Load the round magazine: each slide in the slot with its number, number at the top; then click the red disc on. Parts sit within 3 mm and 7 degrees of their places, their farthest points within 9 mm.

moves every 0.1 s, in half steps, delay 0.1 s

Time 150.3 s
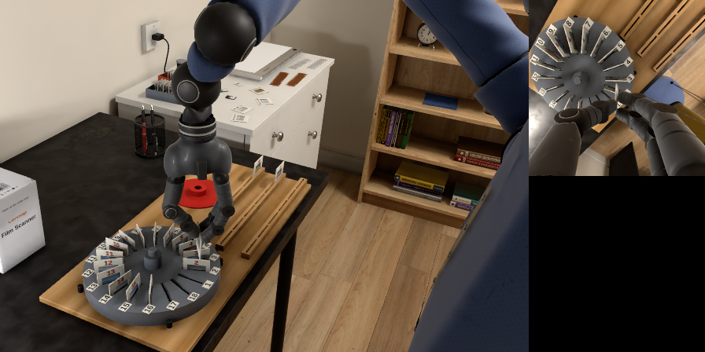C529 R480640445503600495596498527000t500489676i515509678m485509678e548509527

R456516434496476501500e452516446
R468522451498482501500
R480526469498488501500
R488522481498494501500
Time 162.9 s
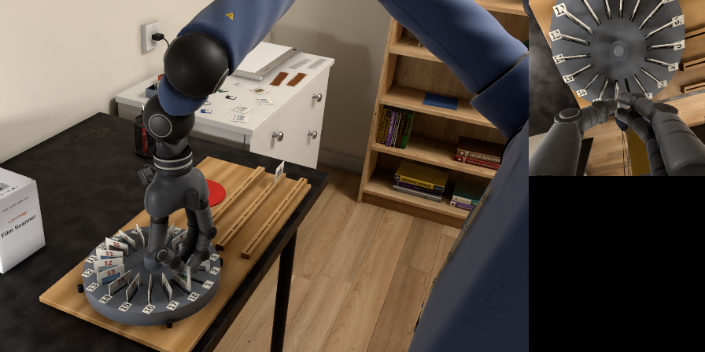C529 R476648435507600495569498572000t500489676i515509677m485509678e536514515

R498506501501500502500
R498508501
R498508501
R501508497503502503500
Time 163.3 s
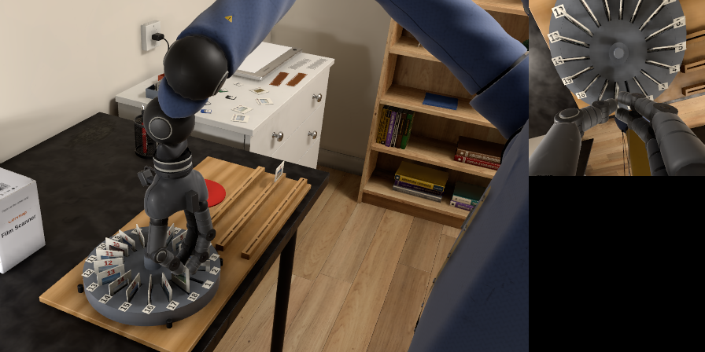C529 R476649435506600495569499572000t500489676i515509677m485509678e535515515

R505510494506502506500
R504510492506500506500
R503508495506500506500
R503508497506500505500
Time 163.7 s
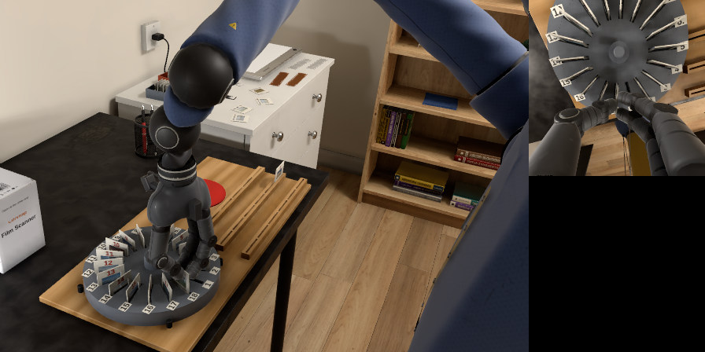C529 R476652435503600499569499572000t500489676i515509677m485509678e534515514

R503510497503500503500
R503510495
R501510497
R501510497
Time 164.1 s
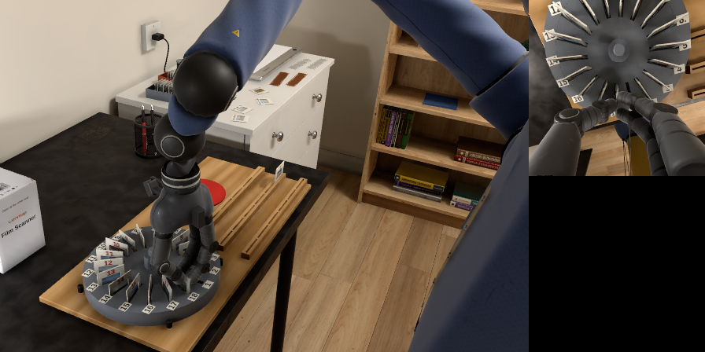C529 R476654434501600501569499572000t500489676i515509677m485509678e533515512

hold
hold
R499498498
hold
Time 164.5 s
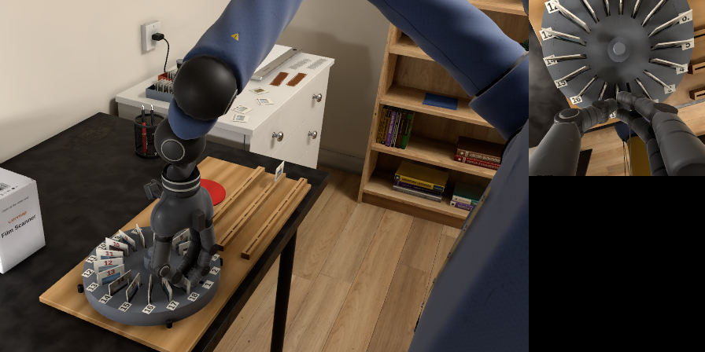C529 R476656434501600501569499572000t500489676i515509677m485509678e533516512

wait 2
Rt500506498i500496499m500495498
Rt500501500i500499500m500499500
Rt500499500i500501500m500501500
Rt500497500i500503500m500503500
Rt500496499i500504499m500504499
hold
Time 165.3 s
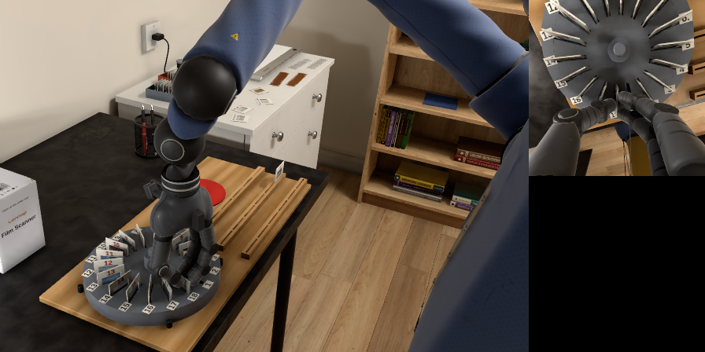C529 R476656434501600501569499572002t500487676i515511678m485511678e533516512

Rt500497500i500503500m500504500
Ri500502501
R501496497t500498501i500502501
R501488497
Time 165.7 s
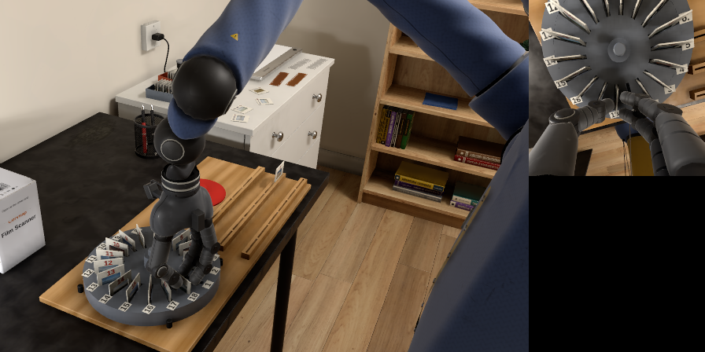C529 R476656434501600501570499572008t500484676i515515677m485515678e533516512

R503478503503502501500
R507466515503506501500
R515464533500510500500
R526472557498518501500e542486552
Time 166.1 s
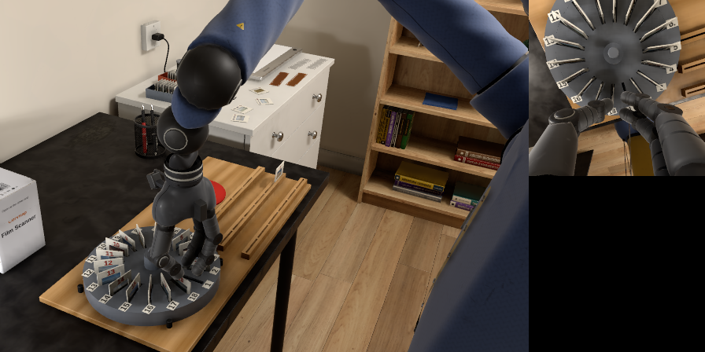C529 R477650437500600502572499570010t500483677i515515678m485515678e535514513

R535486579500526500500e551492570
R541492598500530500500m500501500e560502584
R546498607500534500500e567508592
R549496608500536500500e573508590
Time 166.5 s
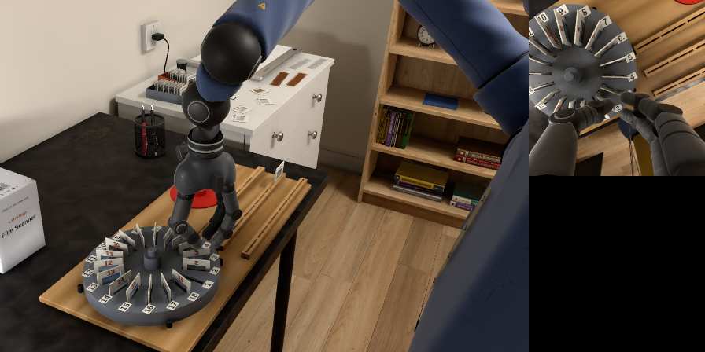C529 R485648456500600501584500554010t500483677i515515678m485516678e547512528

R549498610500536500500e578510587
R548498611500536500500e580512582
R547498609502536499500e581514577
R547498609502534499500e586516572
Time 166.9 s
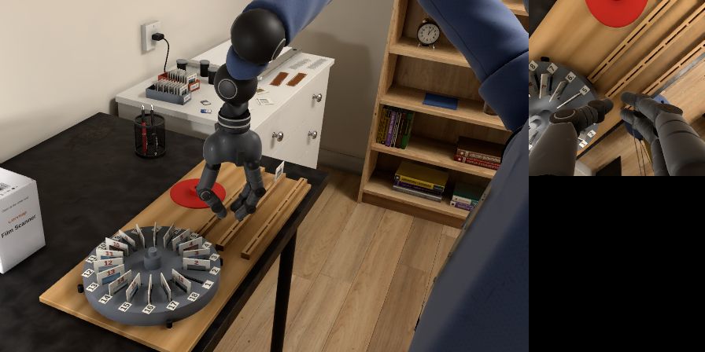C529 R495648480499600500596501529010t500483677i515515678m485516678e564513548

R547498609502534499500e589516568
R547496609502536499500e589518564
R547498609502536499500e592520559
R548498611502536499500e595522554
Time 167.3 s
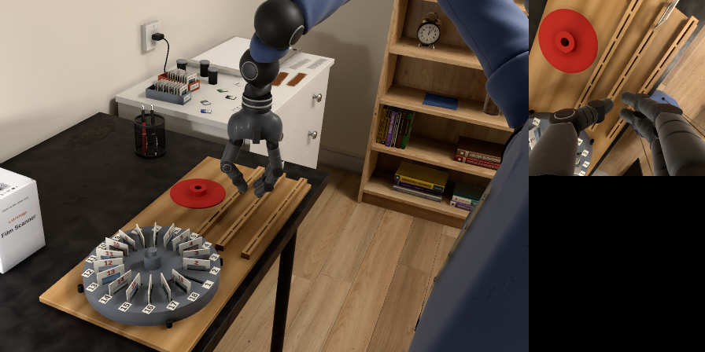C529 R504648502499600500600501507010t500483677i515515678m485516678e584517563

R547496609502536499500e593522550
R545496610502534499500e592522544
R543498604502532499500e585526538
R539502590502530499500e573526532
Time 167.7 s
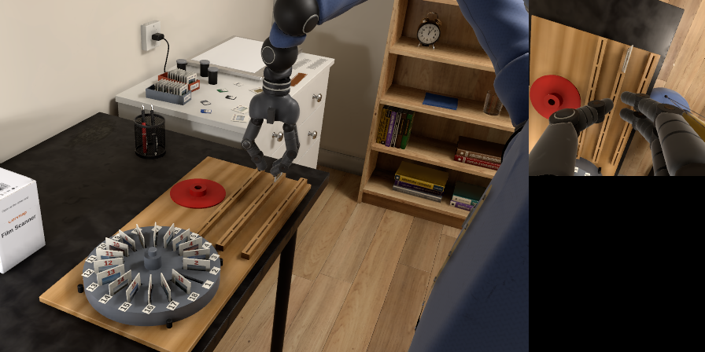C529 R516648530499600499597501477011t500483677i515515678m485516678e606521574

R532508574502524499500e556524524
R521516552502518499500
R515524533502512499500
R507526517
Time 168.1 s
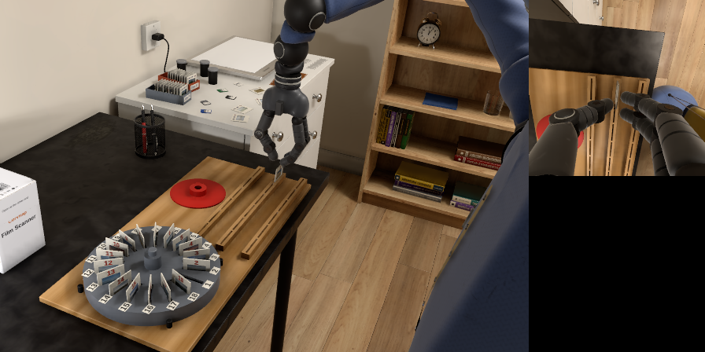C529 R522651545499600499592501461011t500483677i515515678m485516678e618527580

R504522505503502501500
R502516499
R501508497
R499502498
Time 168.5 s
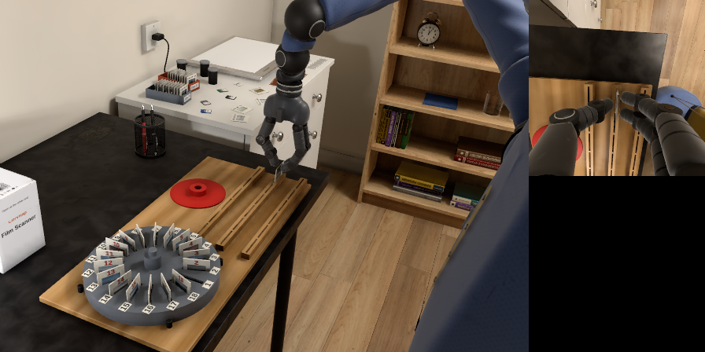C529 R523656546498600500591502459011t500483677i515515678m485516678e619530582

hold
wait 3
Rt500505500i500496500m500496500
R501498497
Rt500505500i500496500m500496500
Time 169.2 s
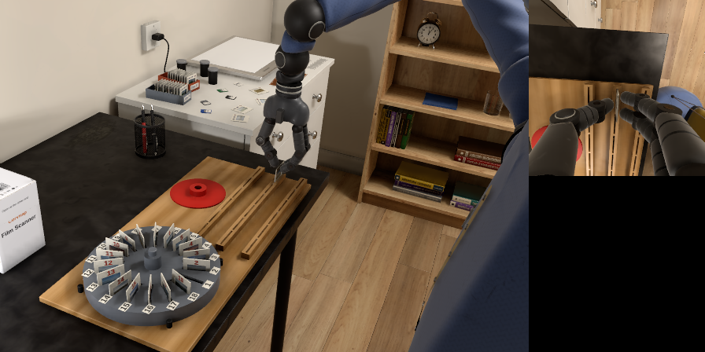C529 R522656546498600500591502460009t500483677i515515678m485516678e619531582

Rt500505500i500495500m500495500
Rt500505500
Rt500501500i500495500m500495500
Rt500503498i500498499m500499499
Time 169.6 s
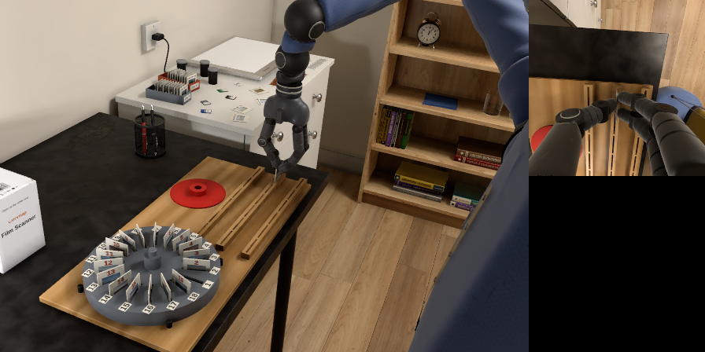C529 R523656546498600500591502460000t500489677i515510678m485511678e619531582

Rt500507496i500495497m500496497
Rt500512494i500493496m500493496
Rt500512494i500492496
R501490496t500511495
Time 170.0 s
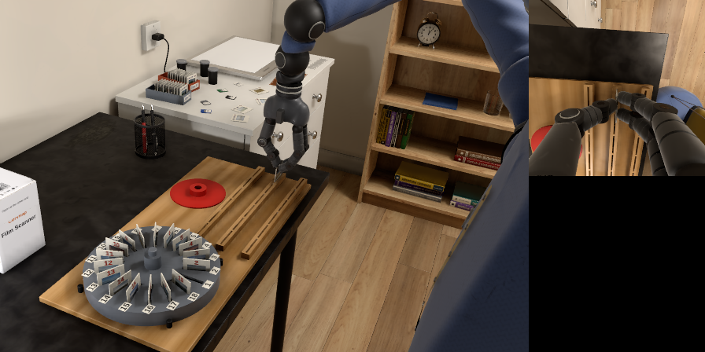C529 R523656546498600500591502460000t500490676i515510678m485510677e619531582

R501478496
R499460498e508482491
R499440498e515470487
R498432492500502500500
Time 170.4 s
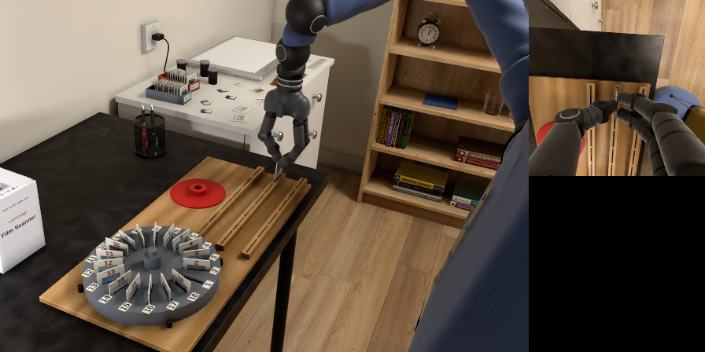C529 R522651546498600500591502460000t500490676i515509677m485510677e620528581

R494442481499508498500
R485460461499516498500
R476476436499526498500
R466488412498536501500e441486481
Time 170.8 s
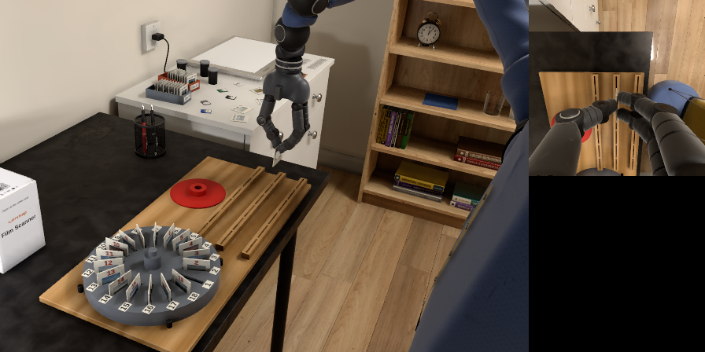C529 R520640541499600500588501452000t500490676i515509677m485510677e620522578

R458494394498544501500e428488477
R454496382496550501500e417494476
R453498378494552502500e416498474
R453498377494552502500e413500471
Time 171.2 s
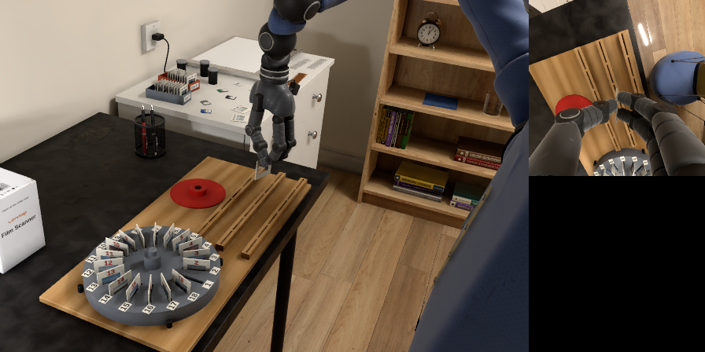C529 R511639518498600499566500425000t500490676i515509677m485510677e604519572

R453498378496552501500e412502467
R453498378497552503500e411502463
R453498378495550504500e413504458
R453498377495550504500e412506452
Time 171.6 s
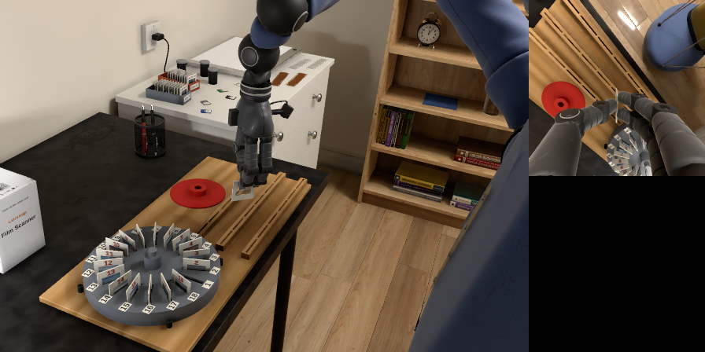C529 R501639491496600498533499406000t500490676i515509677m485510677e584517563

R453498377497552503500e410504447
R453498378497552505500e410506440
R453498378497552505500e410508434
R456500386497548505500e416510434
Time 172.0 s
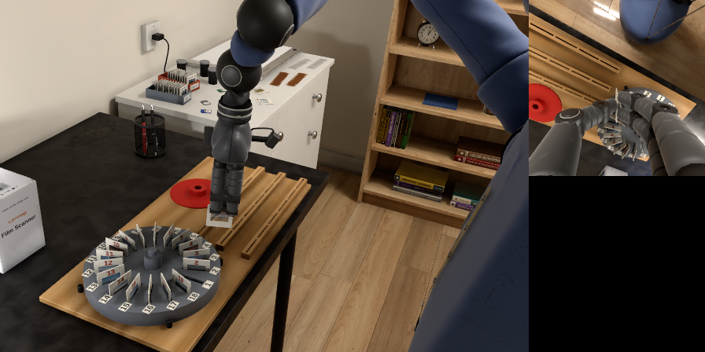C529 R492639468494600498500498400000t500490676i515509677m485510677e563517549

R462506399497542505500e426512437
R467514416497536505500e437516447
R476522438499526503500e447520460
R484524457499518503500e461522475
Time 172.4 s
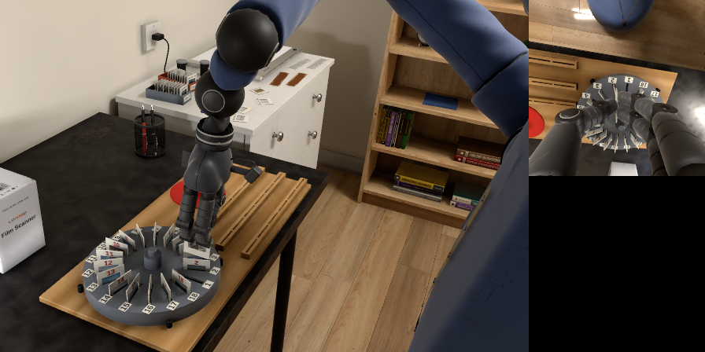C529 R482642445490600499466496406000t500490676i515509677m485510677e546518534

R492524473499510503500e473522488
R497520484498506501500e484518495
R498512494
R499508496
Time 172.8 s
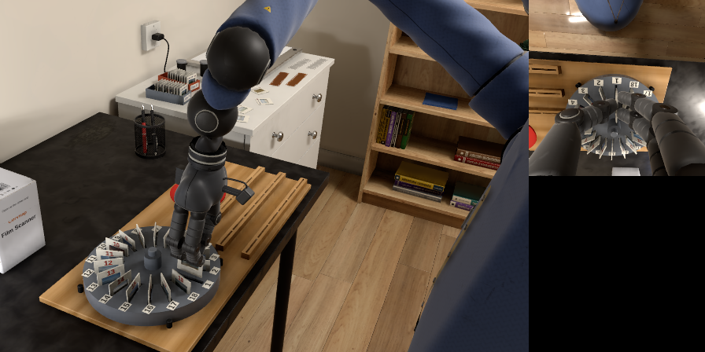C529 R481646440490600499459495409000t500490676i515509677m485510677e540521529

hold
hold
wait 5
R502500499
hold
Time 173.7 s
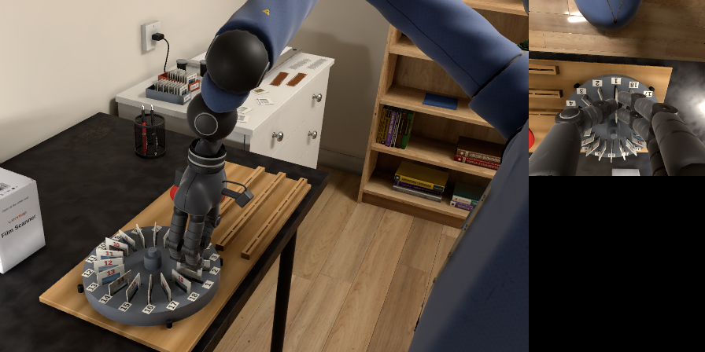C529 R480648440490599499459495409000t500490676i515509677m485510677e539522529

hold
hold
R501500497
R503504497501502502500
R505508496
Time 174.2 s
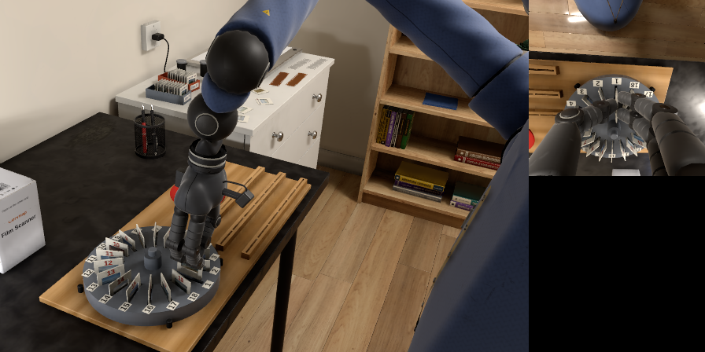C529 R481648440490599499459495409000t500490676i515509677m485510677e539523530

R507508496
R503508497499500498500
R500508500498500494500
R496508501498500492500
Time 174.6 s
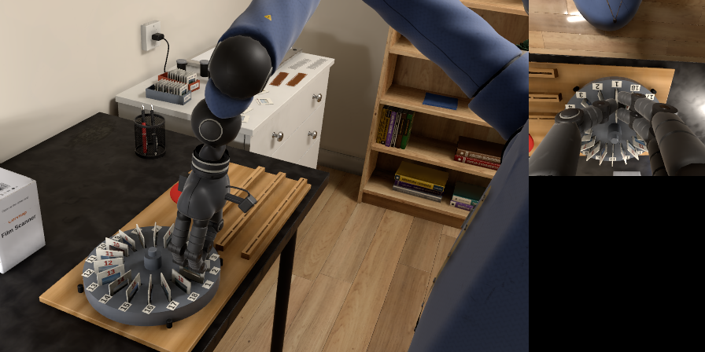C529 R482650440490599499458494409000t500490676i515509677m485510677e538524530

R496508501497500490500
R496508501496500493500
R496508501496500495500
R498508501499500496500
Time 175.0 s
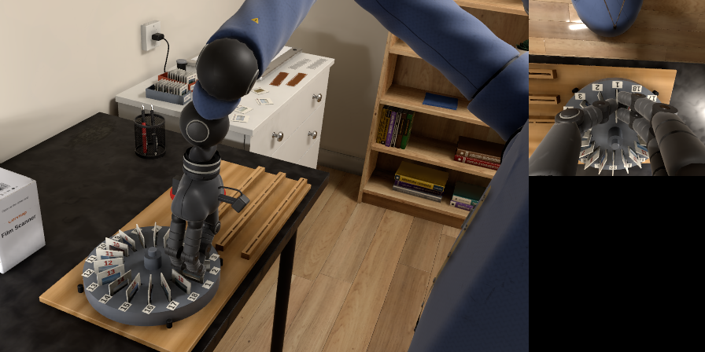C529 R481652441496600496458494409000t500490676i515509677m485510677e537527531

R499508498
R501508497
R501506497
hold
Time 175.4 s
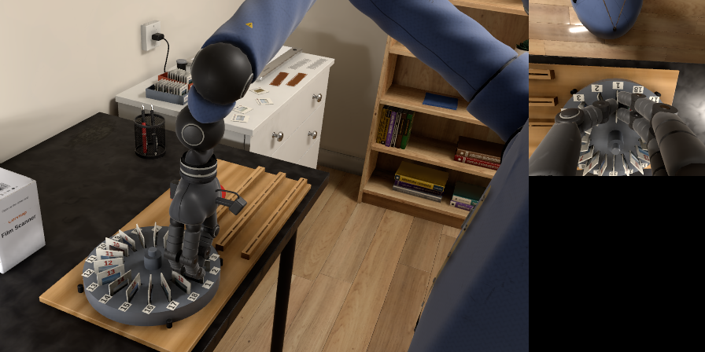C529 R481654441497600495458495409000t500490676i515510677m485510677e536529532

hold
Rt500509496
Rt500504499i500497499m500497499
Rt500499500i500501500m500501500
